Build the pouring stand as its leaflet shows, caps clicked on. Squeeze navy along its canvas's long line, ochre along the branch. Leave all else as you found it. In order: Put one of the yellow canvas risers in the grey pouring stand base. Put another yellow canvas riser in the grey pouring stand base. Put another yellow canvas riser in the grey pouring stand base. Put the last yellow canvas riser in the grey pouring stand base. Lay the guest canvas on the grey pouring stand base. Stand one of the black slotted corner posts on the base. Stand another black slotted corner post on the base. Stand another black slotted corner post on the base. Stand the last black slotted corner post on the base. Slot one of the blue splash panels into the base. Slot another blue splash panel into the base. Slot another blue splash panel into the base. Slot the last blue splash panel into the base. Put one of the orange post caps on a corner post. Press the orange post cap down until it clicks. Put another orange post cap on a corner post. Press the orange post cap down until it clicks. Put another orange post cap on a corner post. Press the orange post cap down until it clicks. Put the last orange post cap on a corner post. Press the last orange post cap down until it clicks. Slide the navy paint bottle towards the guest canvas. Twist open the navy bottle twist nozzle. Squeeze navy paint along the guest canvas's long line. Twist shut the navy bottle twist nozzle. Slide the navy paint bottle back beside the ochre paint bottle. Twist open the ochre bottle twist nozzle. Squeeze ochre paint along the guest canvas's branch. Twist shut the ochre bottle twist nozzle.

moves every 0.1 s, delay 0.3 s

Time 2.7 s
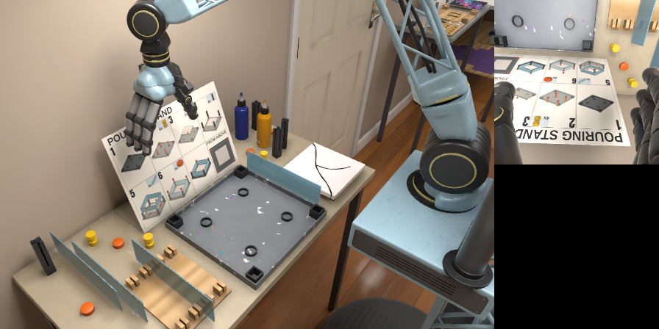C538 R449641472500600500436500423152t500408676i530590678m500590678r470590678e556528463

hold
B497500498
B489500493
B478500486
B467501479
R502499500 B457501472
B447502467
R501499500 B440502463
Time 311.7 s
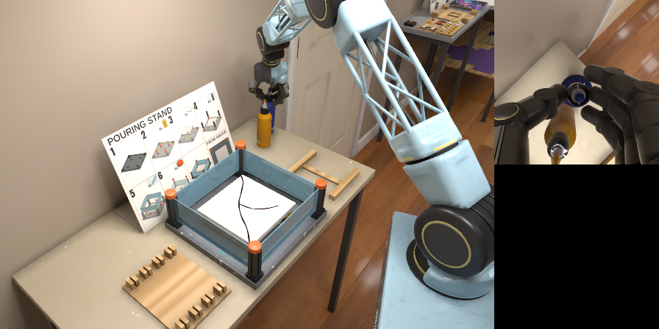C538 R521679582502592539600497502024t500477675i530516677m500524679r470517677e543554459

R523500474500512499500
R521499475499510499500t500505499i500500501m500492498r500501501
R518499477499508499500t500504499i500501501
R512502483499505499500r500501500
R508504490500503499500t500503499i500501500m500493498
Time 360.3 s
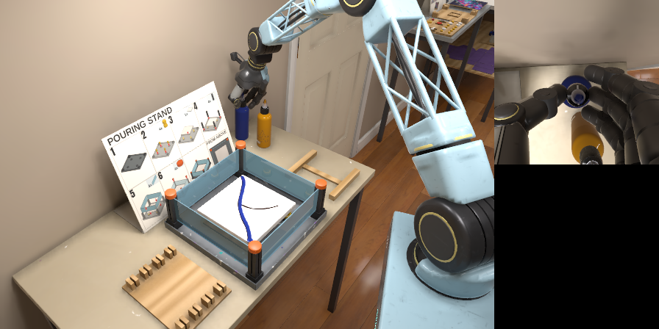C538 R496681575475592530571497570024t500476676i530517677m500524679r470518677e564555471

Rt500499500i500502500m500501500r500502500
Rt500499500m500501500r500502500
Rt500496500i500504500m500503500r500504500
Rt500492499i500510500m500506499r500509500
Rt500491500i500512501m500507500r500510501
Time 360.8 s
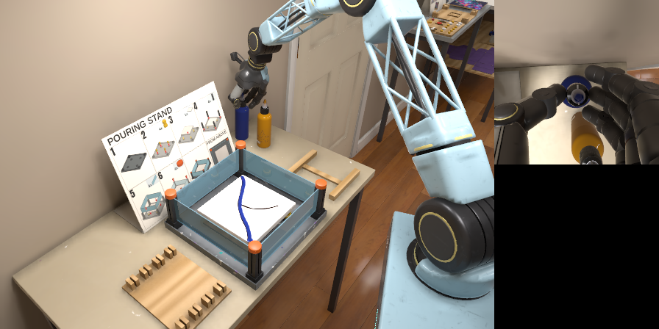C538 R496681575475592530571497570028t500475676i530518678m500525679r470519677e564555471

Rt500494500m500504500r500508501
Rt500498500i500505500m500501500
R500499499
R500492499
R500484500t500501500i500499500m500498500r500498500
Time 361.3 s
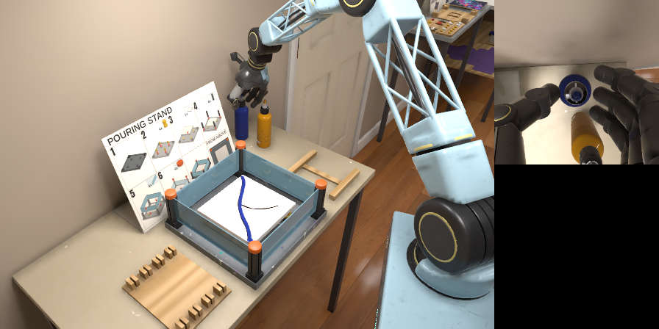C538 R496681576475592530571497570042t500466676i530531678m500532679r470530678e564555471

R500473500t500505500i500495500m500494500r500495500
R501467499500501500500r500495500
R504466497497511500500t500505500i500495500m500494500r500495500
R509470494493522500500t500505500i500496500
R511477492490530500500t500505499m500496499r500497499
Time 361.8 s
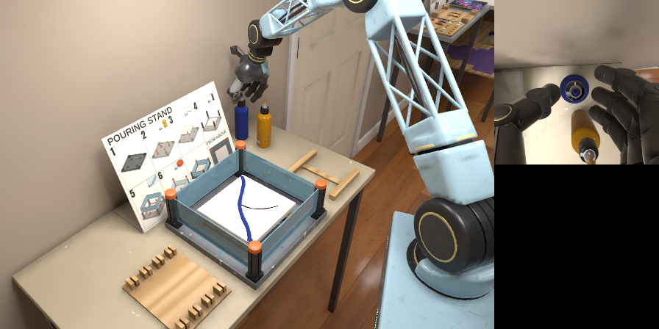C538 R496672575475592530571497570034t500470676i530528678m500527678r470527678e565551468

R514482491489534500500t500501500i500499500m500499500r500499500e482495486
R515487492489536500500t500501500m500499500r500499500
R516490492489536500500t500507498i500496499m500496499r500496499
R516493491489536499500t500500501i500499500m500501500r500499500
R516495491488536499500t500499501m500501500r500501500
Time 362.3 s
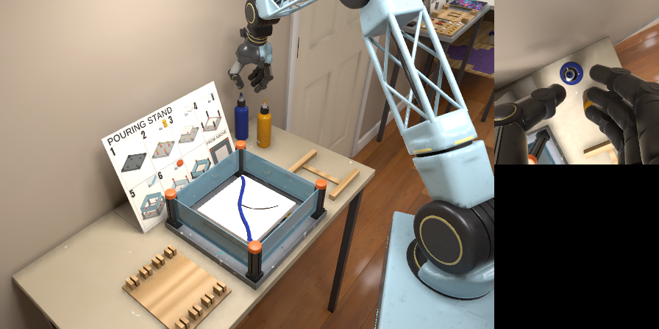C538 R503660572488596525596505526026t500474675i530524678m500523678r470524678e557546459

R516498491488536500500
R516500492489536500500
R516504493489535500500
R514509493490531500500e496512511
R509515496493520500500e498511510
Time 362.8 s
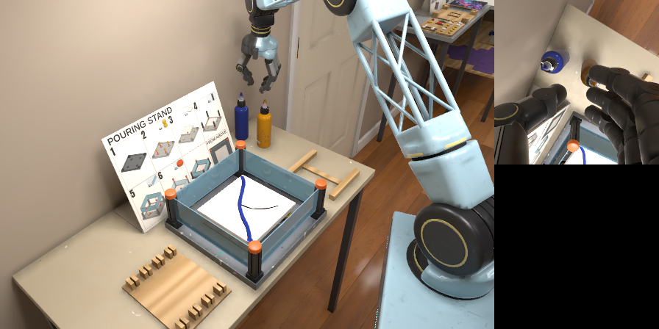C538 R511658567499600510593505463025t500475676i530523678m500523678r470523678e550549458

R504517498497509499500e498508508
R501512499e498505504
R500506499
hold
hold
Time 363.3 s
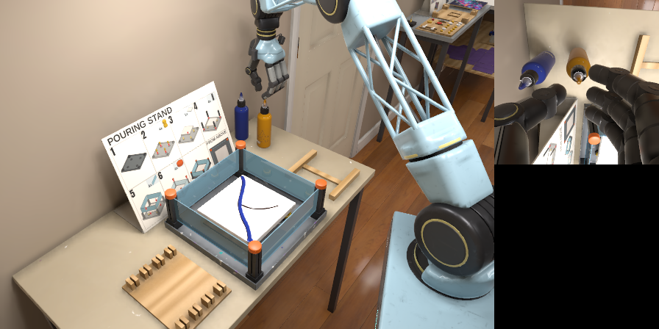C538 R515664565501600500577500436025t500475676i530523678m500523678r470524678e549553462

hold
hold
R500508501
R500517501
R500523501
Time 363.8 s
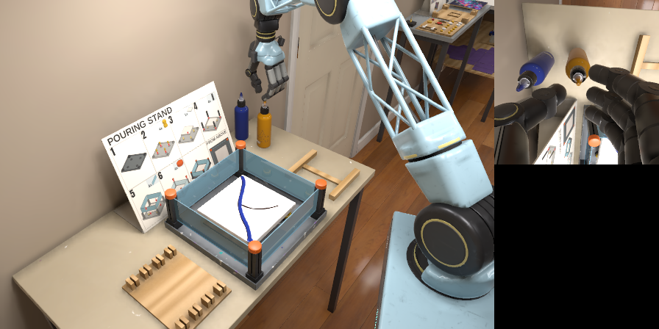C538 R515664565501600500577500436025t500475676i530523678m500523678r470524678e549553462

R500520500500500501500
R500515499
R500510500
R500505500
hold
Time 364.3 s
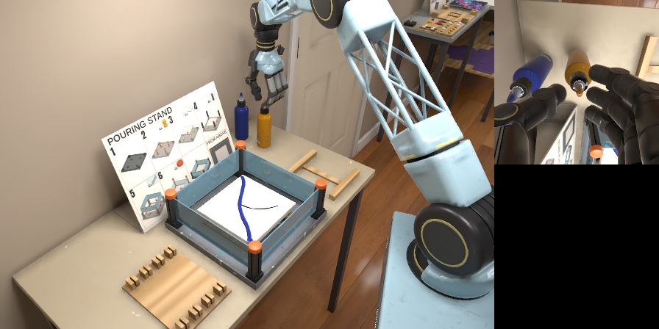C538 R515673565500600500577500436025t500475676i530523678m500523678r470524678e548556464

Rt500502500i500499500m500499500r500499500
Rt500505500i500496500m500495500r500496500
R500500500t500505500
Rt500505500i500496500m500495500r500495500
Rt500505500i500496500m500495500r500495500
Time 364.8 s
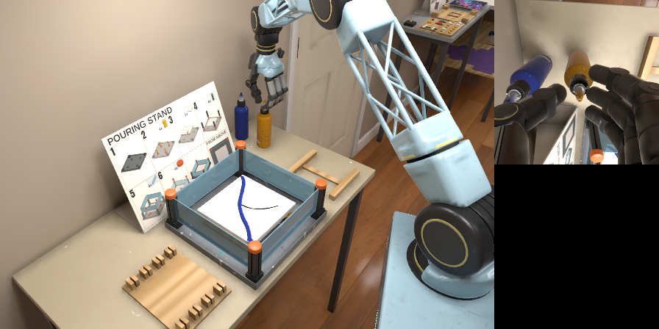C538 R515674565500600500577500436022t500476676i530522678m500522678r470522678e547557465

Rt500505500i500496500m500495500r500495500
Rt500505500i500496500m500495500r500495500
Rt500505500i500496500m500499500r500495500
Rt500500499i500496500r500495500
Rt500499499i500496500m500500499r500495500
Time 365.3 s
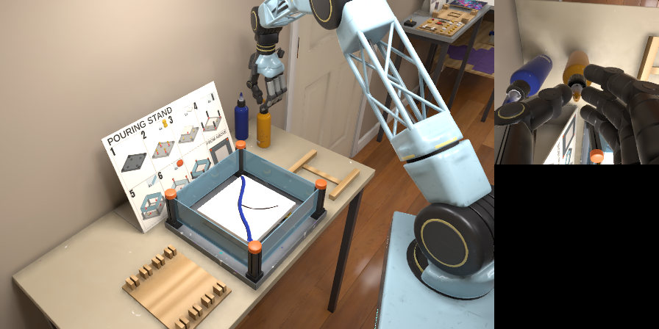C538 R515674565500600500577500436009t500483676i530516678m500516678r470515678e547557465

Ri500496500r500495500
Ri500496500r500496500
Ri500496500
Rt500506498i500498499m500497499r500498499
Rt500513495i500496498m500493498r500495497
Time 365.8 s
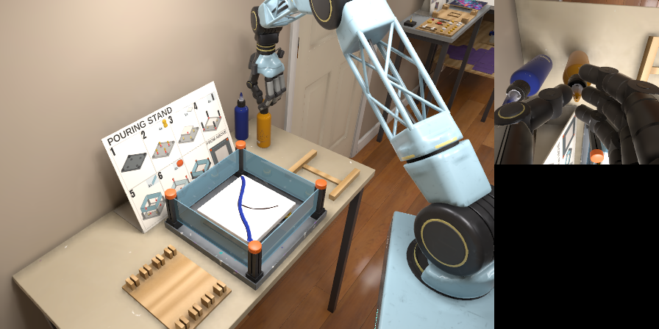C538 R515674565500600500577500436011t500483676i530510678m500516678r470508678e547557465

Rt500518492i500493496m500490496r500492496
Rt500515493m500489496
Rm500486495r500495498
Rt500512495m500484495
Ri500499500
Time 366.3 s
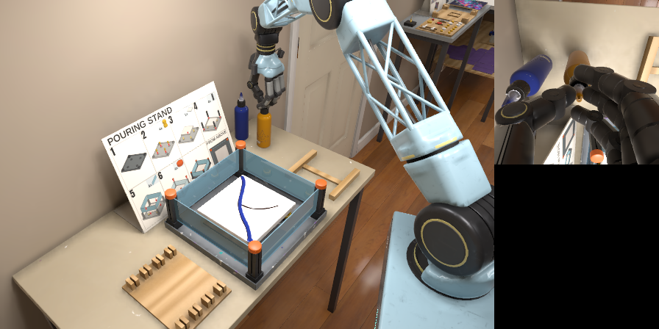C538 R515674565500600500577500436006t500489674i530503674m500518678r470501675e547557465

hold
R500501500i500499500m500483494
R500504500i500499500r500499500
R500506500500498500500
R500506500500489500500
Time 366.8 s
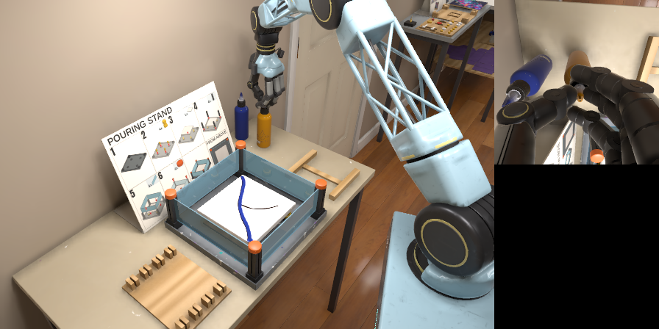C538 R515674565500600500577500436006t500489674i530501674m500518679r470498674e547557465

R500506499500477500500
R500506499500464500500
R500506498500455500500
R500506498500451500500e518499509
R501506498499450500500e520500509
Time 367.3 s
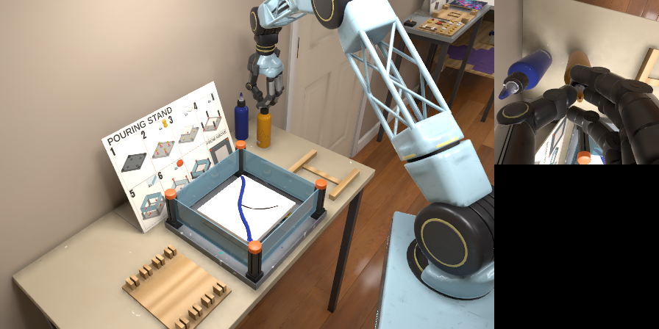C538 R515675565500600500589500454005t500489674i530500674m500518678r470498674e548557465

R501506498499450500500e519500509
R501506498500450500500e518500509
R502506498500450500500
R503506499499449500500
R503506499499449500500
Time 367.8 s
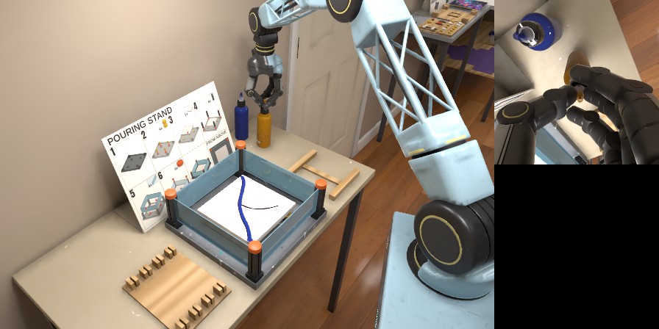C538 R514675564501600500589499545005t500489674i530500674m500518678r470497674e558556469

R502506499499450500500
R503506499499450500500m500482493
R503507500499450500500e521506512
R503507500499450500500
R503506500499450500500
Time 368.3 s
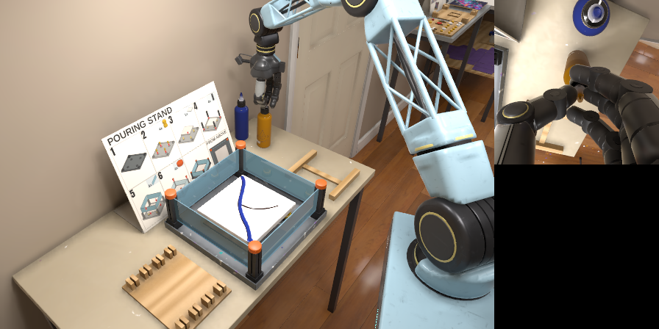C538 R515675564501600501521499598005t500489674i530500674m500518678r470497674e566556473

R502506500499449500500
R503507501499451500500
R503506501499458500500
R502506501499468500500e513508509
R501503500499481499500e509506506
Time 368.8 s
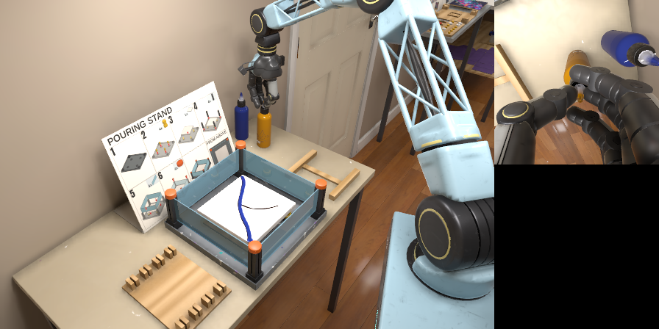C538 R516674564500600501438499579005t500489674i530500674m500518678r470497674e576557477

R502500500t500508497m500486495
Rt500503499m500495499
Rt500500499m500501500
Rt500500499i500501500r500501500
Rt500499499i500502500r500502500
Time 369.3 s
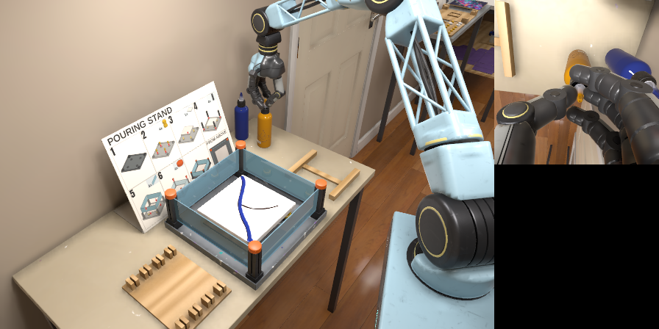C538 R516674564500600500418500557006t500489674i530500674m500518679r470497674e579559479

Rt500499500m500501500
R500500500t500497500i500504500m500502499r500504500
Rt500492501i500511502m500506500r500511502
Rt500490501i500515503r500517503
Rt500493501i500513503m500503500r500516503
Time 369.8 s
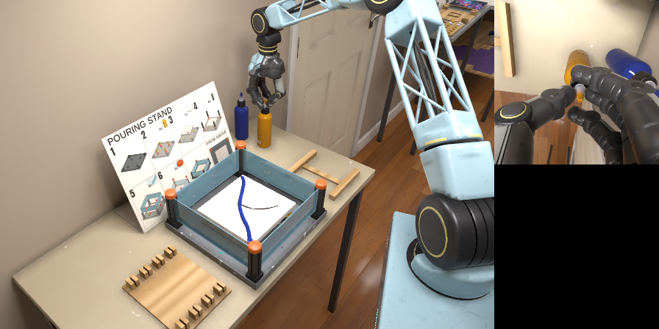C538 R516674564501600500418500557010t500487674i530502674m500520679r470499674e579559479

Rt500497501i500508502m500499499r500511502
Ri500505502m500498500r500506502
Ri500503501m500497500
Rm500497500
Rm500497500
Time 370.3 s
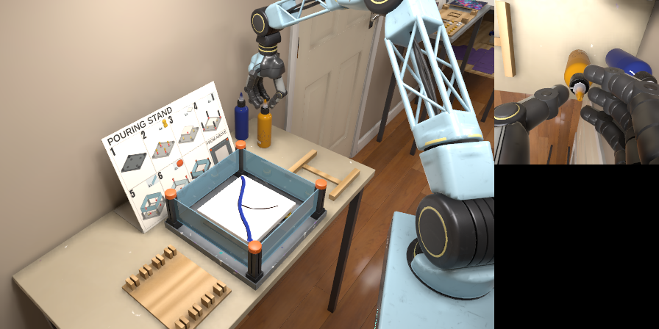C538 R516674564501600500418501557023t500478675i530518678m500524678r470518677e579559479

hold
hold
R498486501500504501500t500496500i500504500m500503500r500504500
R497475501499511503500t500492500i500508500m500507500r500508500
R498477501498527505500t500489500i500510500m500510500r500510500
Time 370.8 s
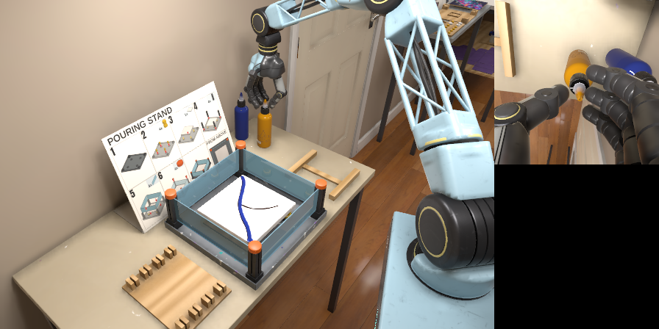C538 R516674564501600500418501557019t500478675i530520678m500521678r470520678e579559479

R501493500497542506500t500488500i500511500m500511500r500511500
R501501501495551507500t500488500i500511500m500511500r500511500
R502501500493552507500t500488500i500512500m500511500r500512500
R503500500492552507500t500488500i500512500m500511500r500512500e502496497
R502500500491551506500t500488500i500512500m500512500r500512500
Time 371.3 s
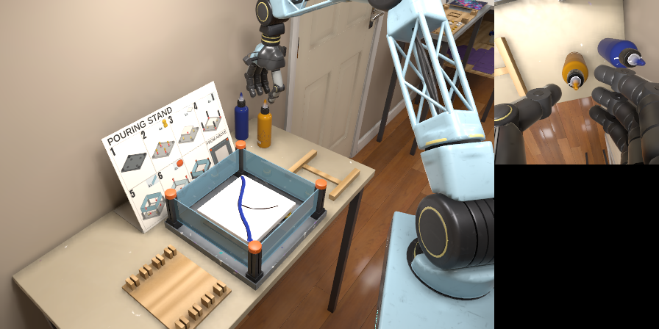C538 R516668565492600498458498591045t500465676i530533678m500533678r470533678e579555475

R501500500489551506500
R501499500488551506500
R501501500486550505500e501498499
R501501500485550505500
R501501500484549505500
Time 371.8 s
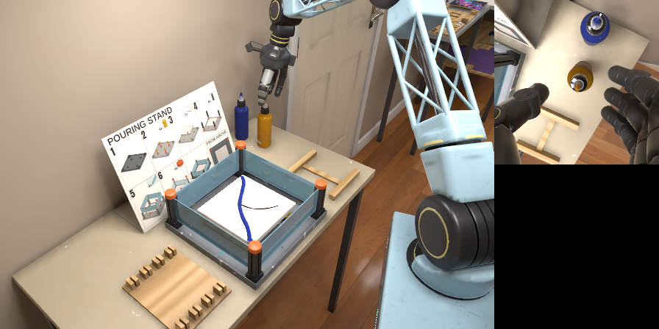C538 R516668565478597495547515587074t500451676i530548678m500548678r470548678e578553473

R501500500483549505500
R501500500481548505500
R502500500479548506500
R501501500478546506500e504502503
R501501500476545506500
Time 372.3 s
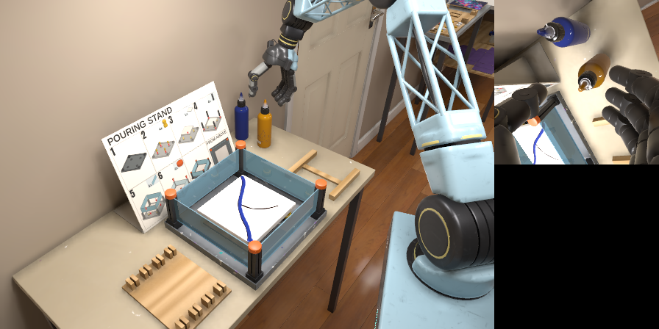C538 R516668565466594493591535522075t500450676i530548678m500548678r470548678e578552473

R501502500474544506500
R501504500473543506500
R502506500471541506500
R502509500471538508500
R503515501473530514500
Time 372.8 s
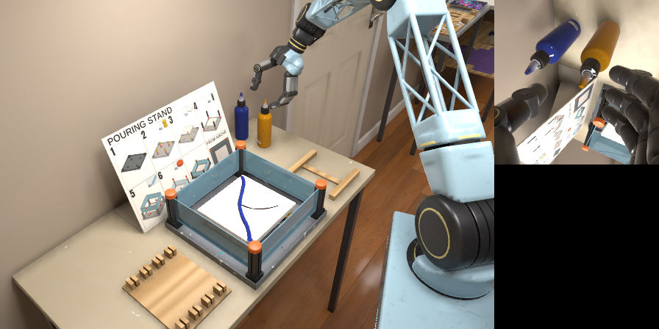C538 R517669565448585489563530429075t500450676i530548678m500548678r470548678e579553474

R503523500477522520500
R504533501483511525500
R503539501490504528500e537554538
R502544501496500525500e535558535
R502545500498500519500
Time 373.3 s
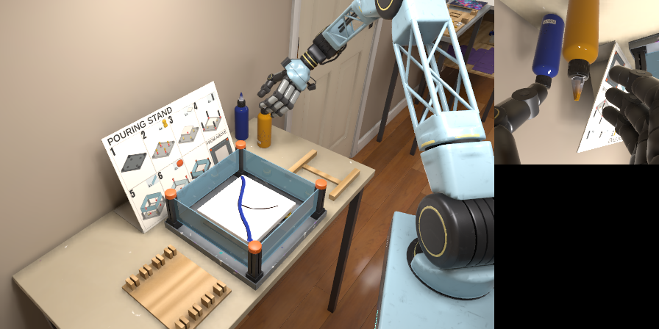C538 R517676564426566487519501402075t500450676i530548678m500548678r470548678e585560481

R501545499499500512500
R501543499
R499529499
hold
hold
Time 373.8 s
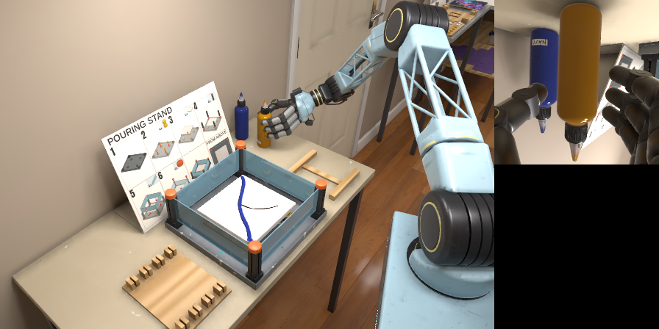C538 R517697564409537483518499402075t500450676i530548678m500548678r470548678e599586497

hold
hold
R500499499501500499500t500502500i500498500m500498500r500498500
Rt500505500i500495500m500495500r500495500
Rt500509500i500491500m500491500r500491500
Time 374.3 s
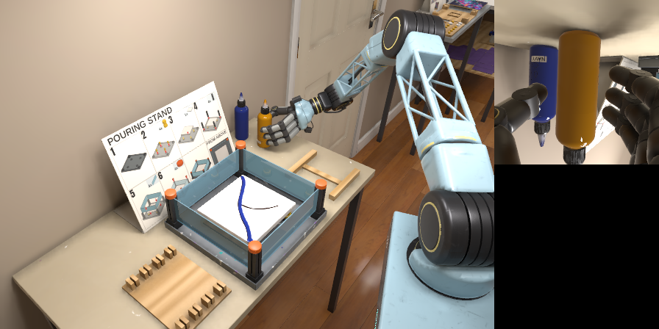C538 R517702564409537484518500402075t500450676i530548678m500548678r470548678e600592499

Rt500511500i500489500m500489500r500489500
Rt500512500i500489500m500489500r500489500
R500499500t500512500i500489500m500489500r500489500
Rt500501500i500499500m500499500r500499500
Rt500504499i500497499m500498499r500498499
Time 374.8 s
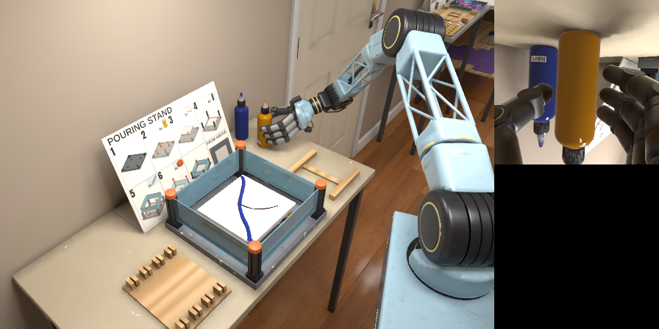C538 R517702564409538484518500402054t500460676i530537678m500537678r470537678e600591499

Rt500508498i500495499m500496499r500497499
Rt500511497i500493498m500494498r500494498
Rm500494499
Rt500511497i500492498m500493498r500495499
Rm500493499
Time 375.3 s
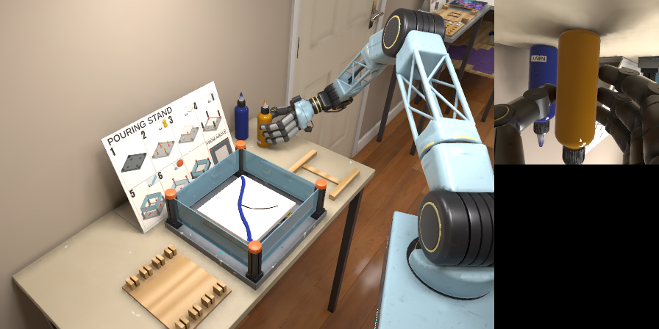C538 R517702564409538484518500402046t500465676i530534678m500534678r470532678e600591498

hold
Ri500493499
R500499500
R500494500t500509498i500494499m500495499r500497500
R500487500t500508498
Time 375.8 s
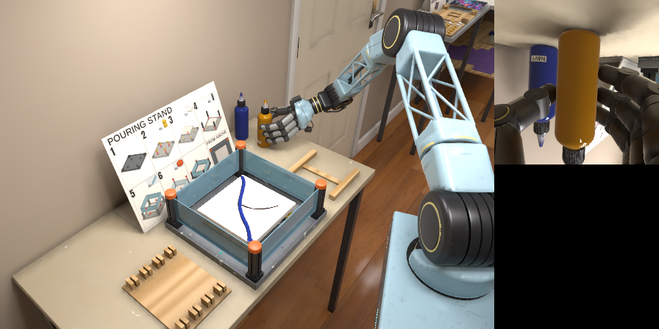C538 R517702564409538484518500402045t500465675i530534678m500533678r470531677e600591498

R500475499t500507499i500495499r500498500
R500466498500499500500m500496499
R498458492500497501500
R496456485501495502500t500506498
R494455478506492503500i500496499
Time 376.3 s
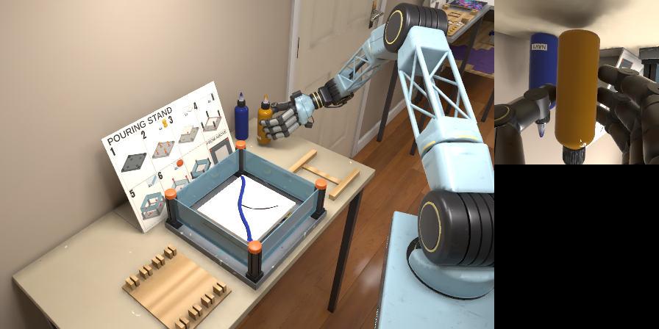C538 R517693564409538484518501402045t500465676i530534678m500533678r470531678e600585496

R494456473510490505500t500506499
R492457469514487507500
R491460467517484508500
R490466466520483509500m500497500
R490473465521483511500
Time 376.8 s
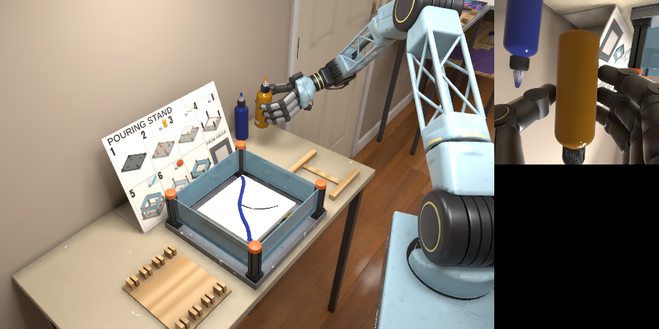C538 R515673554409535477529511405045t500464676i530534678m500533678r470531678e600572489

R491484465521483512500
R490492464522482513500
R488499458525480516500e508501500
R487500453529478519500
R487501450530478522500
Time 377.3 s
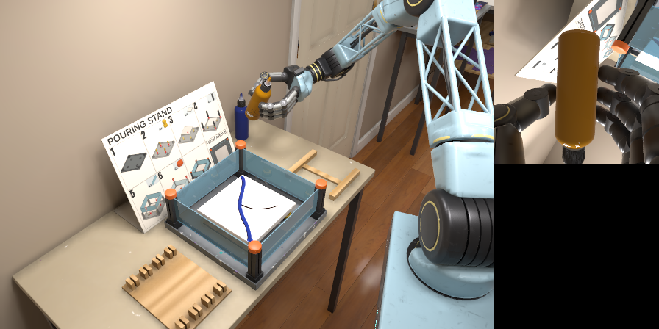C538 R510659535413530461549553431046t500465676i530534678m500534678r470531678e602561482

R486500449530478524500
R486501449530478526500
R486500449530478527500
R487501450529479529500e509512507
R486500449528480531500e509514509
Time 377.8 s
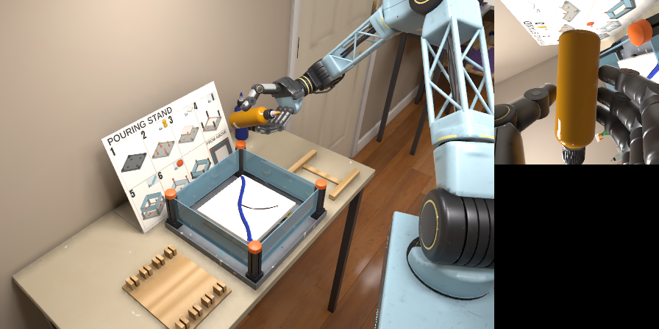C538 R503659509421522443535593488046t500465676i530534678m500534678r470531678e606562483

R486501449528480533500e509517511
R485500450527481534500
R486501450526481536500
R486501451525482537500
R487503453524484538500
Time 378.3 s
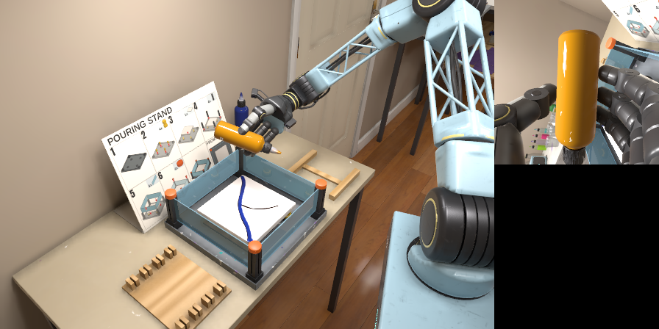C538 R496659483434515426476589540045t500465676i530534678m500534678r470532678e610569487

R488506457522486538500
R491511467519489534500e507538517
R494516477516491530500
R497524488513494525500
R498528495511497520500
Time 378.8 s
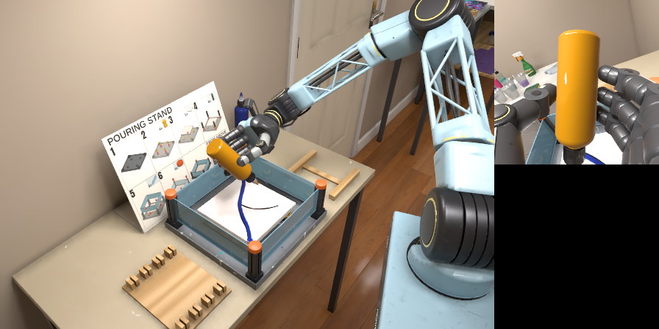C538 R490662460448509415421533552045t500465676i530534678m500534678r470532678e613584495

R499525499507499511500
R500517500503500504500
R500509500
hold
hold
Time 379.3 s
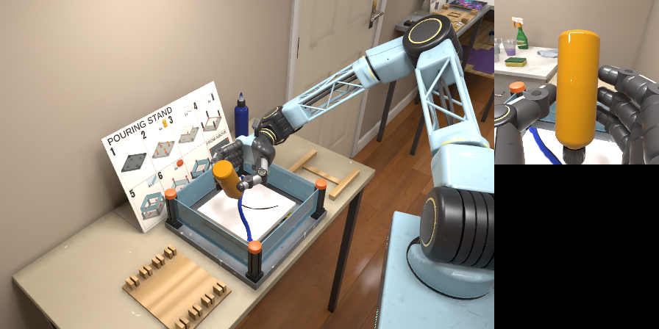C538 R489672457451507413413500549046t500465676i530534678m500534678r470532678e614598500

hold
R501501499t500507498m500495499r500497499
R501502499500500501500t500511497i500493499m500493498r500495498
R504501497t500512497r500494498
R507500496i500492499m500492499
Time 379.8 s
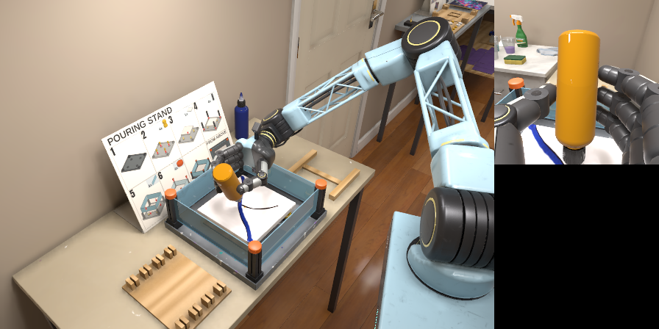C538 R489674457451507413413500549045t500465676i530534678m500534678r470532678e614600500

R510499494t500512497m500493499
R511499494
R511500495
R511500495
R511499495
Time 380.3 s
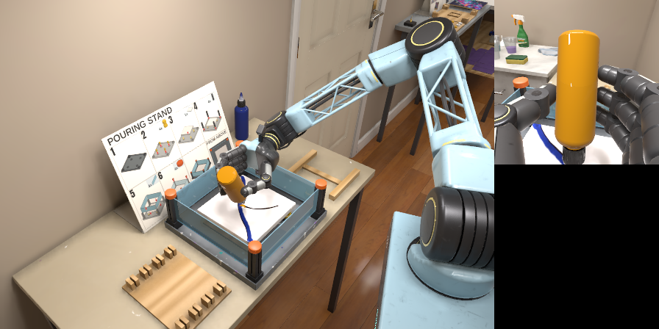C538 R493675455451507413413499550044t500465676i530533678m500533678r470531677e617600500

R511499496
R511499497
R511500498
R511499499
R511499500
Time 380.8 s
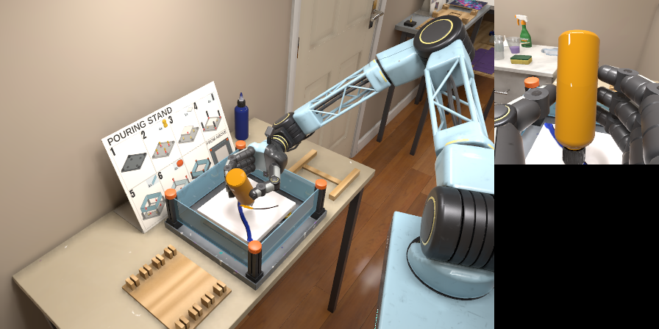C538 R498675453450507413413499550044t500465676i530533678m500533678r470531677e622598499

R512499500
R512500500
R512500501
R511500501
R511500502
